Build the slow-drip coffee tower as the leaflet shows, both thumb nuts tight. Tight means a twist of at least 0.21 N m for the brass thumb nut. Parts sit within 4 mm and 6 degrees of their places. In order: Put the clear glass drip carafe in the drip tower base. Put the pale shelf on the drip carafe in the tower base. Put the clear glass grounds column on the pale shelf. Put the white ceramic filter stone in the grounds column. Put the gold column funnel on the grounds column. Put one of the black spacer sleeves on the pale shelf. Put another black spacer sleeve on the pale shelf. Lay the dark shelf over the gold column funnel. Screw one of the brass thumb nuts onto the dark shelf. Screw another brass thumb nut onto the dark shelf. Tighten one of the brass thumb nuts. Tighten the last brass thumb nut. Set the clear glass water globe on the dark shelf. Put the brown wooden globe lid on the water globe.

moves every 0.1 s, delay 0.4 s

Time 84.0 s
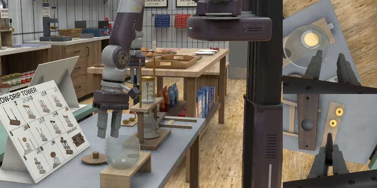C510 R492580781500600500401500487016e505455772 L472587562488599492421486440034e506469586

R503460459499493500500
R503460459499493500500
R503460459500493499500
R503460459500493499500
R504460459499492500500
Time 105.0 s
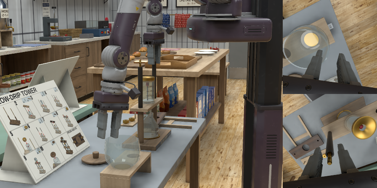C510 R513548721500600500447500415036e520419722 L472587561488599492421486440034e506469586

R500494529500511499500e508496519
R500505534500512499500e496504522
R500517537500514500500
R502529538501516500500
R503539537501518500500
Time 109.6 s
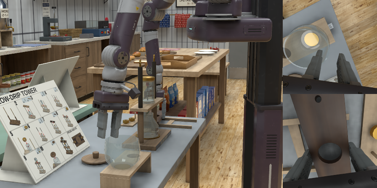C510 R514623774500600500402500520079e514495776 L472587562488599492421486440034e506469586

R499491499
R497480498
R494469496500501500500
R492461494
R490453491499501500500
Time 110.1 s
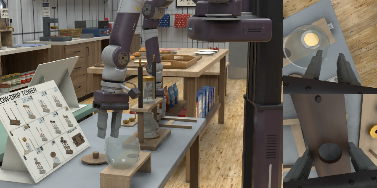C510 R514620774500600500402500520079e513493776 L472587562488599492421486440034e506469586

R489448489499501500500
R488448487
R488449485500501500500
R488449482500502500500
R489449480
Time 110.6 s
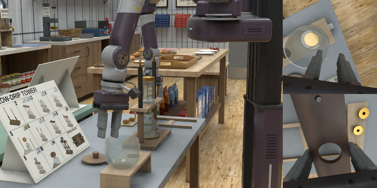C510 R509599770500600500402500521079e509471772 L472587562488599492421486440034e506469586

R489450478499501499500
R490451475499501499500
R490453472
R491454470499501500500
R493455467
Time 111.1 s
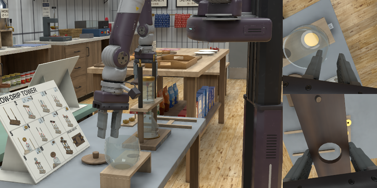C510 R503572760500600500403500524079e508444758 L472587561488599492421486440034e506469586

R495457463500501499500
R497461460500501499500
R500465458499501500500
R502470456498501500500
R505474453499501500500
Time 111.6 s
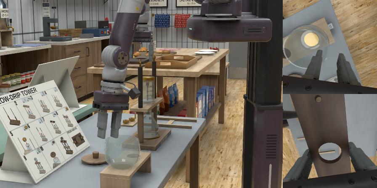C510 R498548744500600501403500525079e516423739 L472587561488599492421486440034e506469586

R508479450499501499500
R510485449498501499500
R512495452498501500500
R513503457499501500500
R511511466
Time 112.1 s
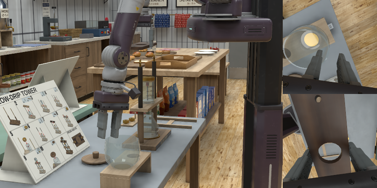C510 R500533720500600502404500527079e528411722 L472587561488599492421486440034e506469586

R508517475
R505518486498501500500
R503516494
R502509499
R501502500500500500500
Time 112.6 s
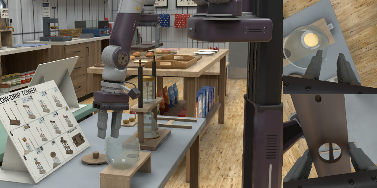C510 R505536699500600502404500529079e529413710 L472587561488599492421486440034e506469586

hold
hold
hold
hold
R501499502
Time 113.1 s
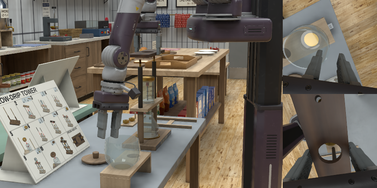C510 R506540697501600501404500530079e526416707 L472587561488599492421486440034e506469586

R501499503
hold
hold
hold
R501502500
R501506500
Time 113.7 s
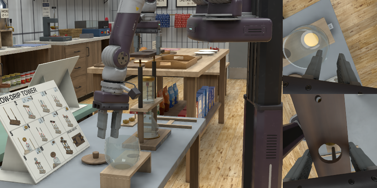C510 R506540698501600501404500530079e526416708 L472587561488599492421486440034e506469586

R501508501
R501508501
R501507501
R501508501
R502508501
R502508501
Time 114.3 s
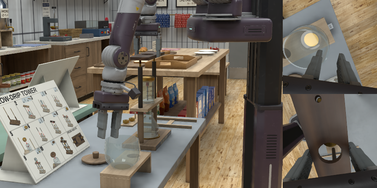C510 R505543697501600501404501530079e523419706 L472587561488599492421486440034e506469586

R501508501
R501511501
hold
hold
R501506501
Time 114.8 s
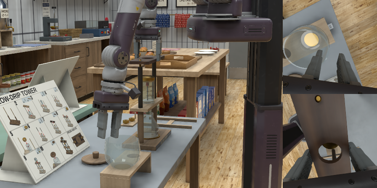C510 R506546697500600501404500529079e521421705 L472587561488599492421486440034e506469586

R501502501
hold
hold
R501504501
R501505501
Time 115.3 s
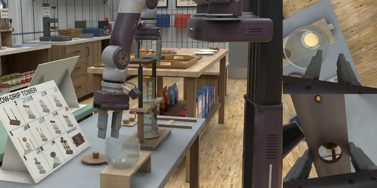C510 R506546697500600501404500529079e521421705 L472587561488599492421486440034e506469586

R501506501
R501507501
R501506501
hold
hold
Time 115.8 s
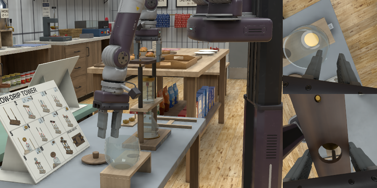C510 R506548697500600499404500529079e520423705 L472587561488599492421486440034e506469586

hold
R501499502500500500500
R501499501
hold
hold
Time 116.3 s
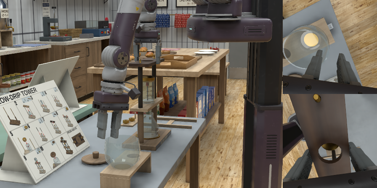C510 R505549698501600502404500529079e519424704 L472587561488599492421486440034e506469586

hold
R501499502500500500513
hold
hold
hold
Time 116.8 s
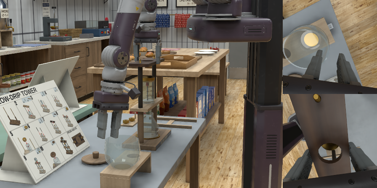C510 R505549698501600502404501530079e519424704 L472587561488599492421486440034e506469586

R501497500
R501490500499500501500
R501482501
R500475503500501500500
R497473507
R490475514500502499500
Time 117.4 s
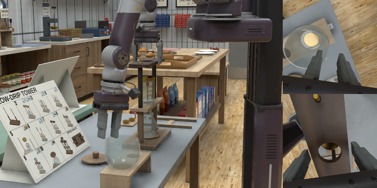C510 R505548698501600502404501529092e520422705 L472587561488599492421486440034e506469586

R482481522500503500500
R474489531501504500500
R469497537501504500500
R468508541500505500500
R469517542500505500500
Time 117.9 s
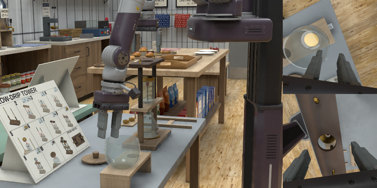C510 R502536701501600501405501532092e527414712 L472587561488599492421486440034e506469586

R473526541501505501500
R479532538501505501500
R484538536501505501500
R488542535501505501460
R492546534501505501460
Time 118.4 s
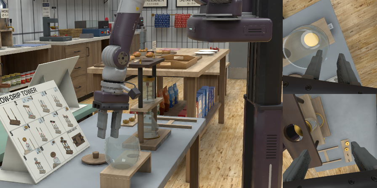C510 R486539720502600500408502539092e515421724 L472587561488599492421486440034e506469586

R495548533500505501469
R499549532500505501500
R501550531501505502500
R503550529501505502500
R504551527500505501500
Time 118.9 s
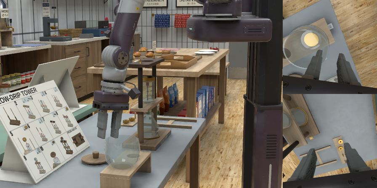C510 R478561738502600500412502548050e501440737 L472587561488599492421486440034e506469586

R505552526500505501500
R505552525501505501500
R505553523501505501500
R505551519500505501500
R505546514500505501500
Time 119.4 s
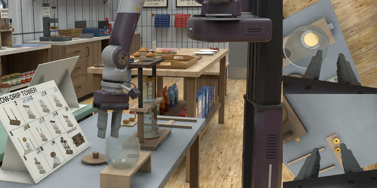C510 R479588753502600499417502556046e495466750 L472587561488599492421486440034e506469586

R503538510501504501500
R502528506
R501518502
R501509500
hold
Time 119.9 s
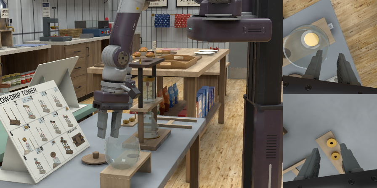C510 R480614763502600499422502563046e497491757 L472587561488599492421486440034e506469586

hold
hold
hold
hold
R501499500
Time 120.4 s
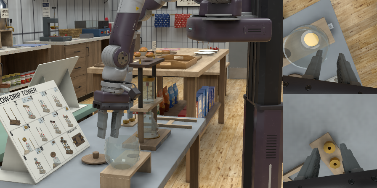C510 R480621764501600500423501564046e498496757 L472587561488599492421486440034e506469586

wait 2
R501504500
R501508500
R501510500
R501510500500500501500
R501510500
R501509500
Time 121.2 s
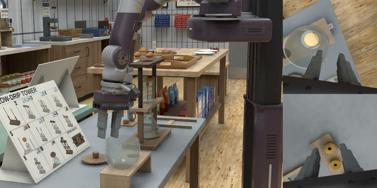C510 R481623763501600500423501564046e498498756 L472587561488599492421486440034e506469586

hold
R502501500
hold
R501499500500501500475
hold
